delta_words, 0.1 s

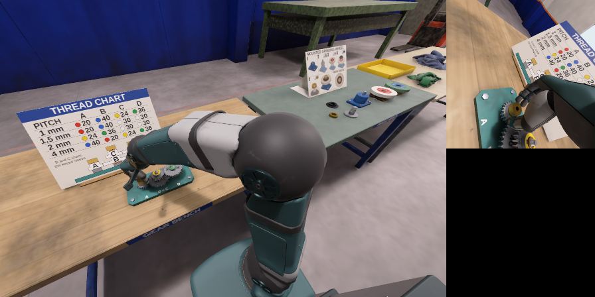R -305 506 358, 4 100 8, -90 0 44, 34, tips 15 22 125, 21 71 126, 4 71 126. Base. Camera 1446, 0 70 72, 100 0 0

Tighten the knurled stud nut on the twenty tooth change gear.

R near 1 tipaway 3 ccw 5 tipright 1 open 1t500500500i500501500m500500500 B500500500
